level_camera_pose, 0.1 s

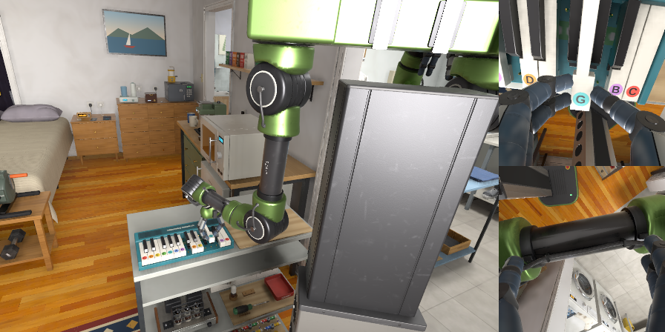R 521 30 824, 0 100 0, 15 0 99, 126, tips 0 -75 146, 12 74 147, -12 74 147. L -114 711 963, -3 100 -1, 90 3 43, 17, tips 0 17 145, 12 -17 146, -12 -17 146. Base. Camera 1641, 2 38 92, 100 -6 0
R630507456500600500515500599126t500500500i500500500m500500500 L471678491497600499590503543017t500500500i500500500m500500500 B500500500

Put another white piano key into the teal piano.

L472682491497600499590503543003t500489496i500511496m500510497
